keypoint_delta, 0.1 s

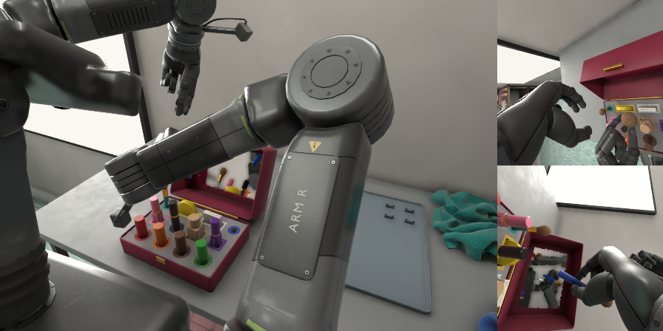R -121 345 565, 59 53 60, -61 -19 77, 2, tips 15 35 124, 16 58 125, 7 45 63, -10 43 55, -22 42 51. L -145 241 615, -26 91 -33, 13 -31 -94, 33, tips 15 -23 124, 24 -71 125, 6 -71 125, -10 -40 66, -21 -39 59. Base. Camera 559, 0 53 85, 100 0 0

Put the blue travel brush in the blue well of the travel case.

R480503500490492517491497507t501512496i502487495m500500500r500500500l501499500 L495498501511506509506500500t500500500i501500500m500500500r500500500l500500500 B500500500
